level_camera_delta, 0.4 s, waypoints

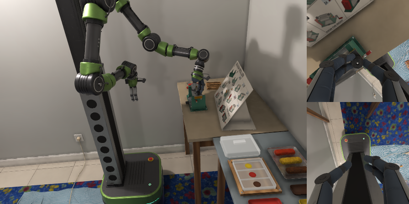R -202 697 1295, -1 100 -4, -1 -4 -100, 28, tips 0 -23 146, 12 22 147, -12 22 147. L 207 723 1321, 1 100 0, -70 1 -72, 15, tips 0 18 144, 12 -14 145, -12 -14 146. Base. Camera 1659, -6 50 86, 99 12 0

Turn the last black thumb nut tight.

R500500500501500499501t500500500i500500500m500500500 L498498502501614501485t500476488i500516493m500517493 B500500500
